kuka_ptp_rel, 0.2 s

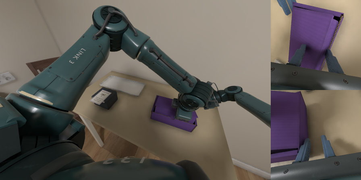R joints 77 18 -90 38 139 -73 -92, 601 -61 44, -11 78 -62, 99 15 0, 29. L joints 117 5 -119 106 84 -65 19, 447 -10 103, 42 6 -91, -90 -13 -42, 52. Torso joints 329. Base. Camera 104 41 468, 68 37 -64, 48 -88 0

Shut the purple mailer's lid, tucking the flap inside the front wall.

R: PTP_REL {A1 0.00, A2 0.05, A3 0.01, A4 0.07, A5 0.00, A6 0.03, A7 0.01}
L: PTP_REL {A1 -2.41, A2 2.05, A3 2.11, A4 -4.16, A5 6.82, A6 -0.46, A7 -9.23}
